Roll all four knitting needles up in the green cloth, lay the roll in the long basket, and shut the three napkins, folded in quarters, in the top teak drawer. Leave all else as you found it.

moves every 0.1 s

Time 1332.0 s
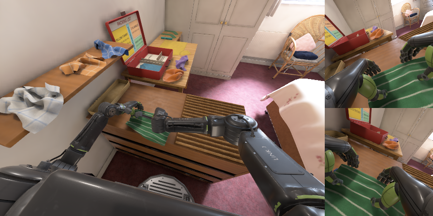C550 R488643348475594522531487594055t514512624i521582625m504582625r487583621l473585609e566583295 L462642357534594504469515406056t515489624i521418625m504417625r488418622l472415609e405615266 E512550

hold
hold
hold
hold
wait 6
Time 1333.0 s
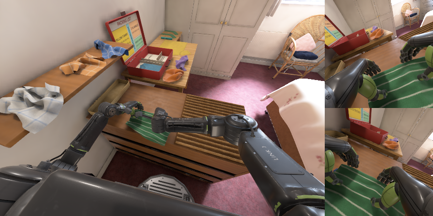C550 R488643348475594522531487594055t514512624i521582625m504582625r487583621l473585609e566583295 L462642357534594504469515406056t515489624i521418625m504417625r488418622l472415609e405615266 E512550

hold
hold
R500501498502500499500 L501501498501500500500
R500504497503500499500 L500504498502500500500
R500507497503500499500 L500507497503500499500
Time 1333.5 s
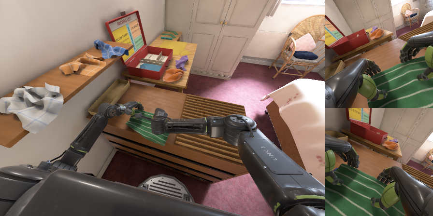C550 R488644347475594524531484594055t514512624i521582625m504582625r487583621l473585609e565584295 L462643357534594505469517407056t515489624i521418625m504417625r488418622l472415609e405616265 E512550

R500508497504500499500e496503499 L500508497503500499500
R500507497503500499500 L500507498503500499500
R500506498502500499500 L500506498
R500506499 L500506498
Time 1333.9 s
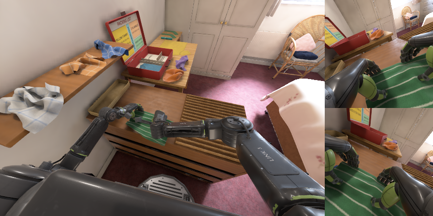C550 R488647347477593528531480593055t514512624i521582625m504582625r487583621l473585609e564586295 L462647356536593509469521407056t515489624i521418625m504417625r488418622l472415609e405617262 E512550

R501505499501500500500 L501505499
R501505499 L501504500
R501504499 L501504500
R501502500 L501503499
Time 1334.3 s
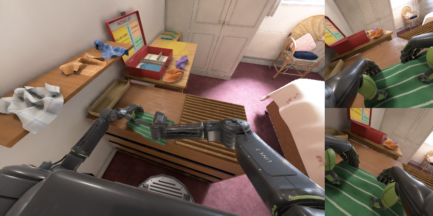C550 R488650347477593529531479593055t514512624i521582625m504582625r487583621l473585609e563587294 L462649357536593509469521407056t515489624i521418625m504417625r488417622l472415609e405617262 E512550

R501501500 L501502499
Lr500501499
hold
hold
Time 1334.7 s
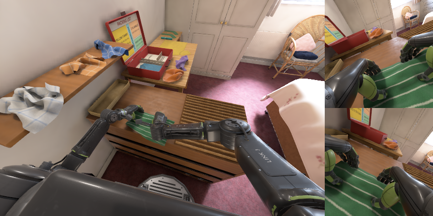C550 R488651347477593529531479593055t514512624i521582625m504582625r487583621l473585609e563588294 L462650357536593509469521407056t515489624i521418625m504417625r488417621l472415609e406617262 E512550

Rt501501500r500496500l500496500 Lt500499500m500501500r500505500l500505500
Rt501506500i500497500m500499500r500494500l500494500 Lt500494500i500503500m500502500r500506501l500506500
R500499499499500500500t501510500i500495500m500497500 Lt501490499i500505499m500503499
Rr500497500l500497500 L500499499499500501500r500504500l500502500
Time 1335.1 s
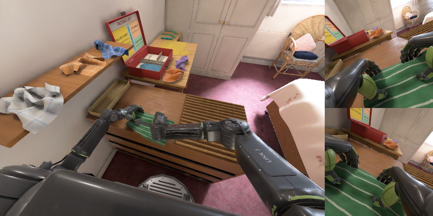C550 R488651347477593528531480593048t515517624i521579625m504581625r487578622l473579609e563588294 L462650357536593509469521407052t515487624i521421625m504419625r487419622l472421609e406617262 E512550

R501499500t500507499i500495499m500496499r500497500l500497500 Lt500491499i500504500m500503500r500506500l500503500
R501500500499500501500t500506499i500495499m500496499r500495500l500496500 L501500500t499491499m500503500r500502499
Rm500496500r500495500l500496500 Li500503500l500503500
Rt500504500i500497500m500497500r500495500l500497500 L501502500499499500500t499491499i500503500m500503500l500503500
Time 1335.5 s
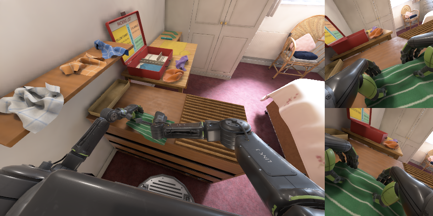C550 R488650348477593527531480593035t516525623i521574625m504576625r487575621l473575609e563587294 L462649357535593508469520407042t517481624i521425625m504423625r487420621l472423609e405617263 E512550

Rt500503500i500497500m500497500r500495500l500497500 Lt499493500i500503500r500501500l500503500
R500502499498500501500m500497500r500499500l500497500 L501503500499500500500t499494500m500503500l500503500
Ri500498500r500499500l500497500 Lt498497500i500502500r500501500l500504500
Rt500502500i500498500m500497500l499497500 L501505499499500501500t498497500i500502500m500503500
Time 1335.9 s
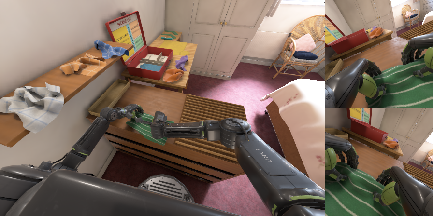C550 R487650348476594526531481593029t516528623i521571625m504573625r488574621l473571609e563587294 L462649357535593507469519407034t518476624i521428625m504425625r487419621l472426609e405617264 E512550

Rt500503500i500497500r500499500 Lt498496500i500502500l501503500
R501502499498500501500t500503499m500497500l500498500 L501505499498500501500m500503500l501503500
Rt500503499i500498500m500497500l500498500 Lt498496500i500502500m500503500
R501503499498500501500i500498500m500496500l500498500 Ll500502500
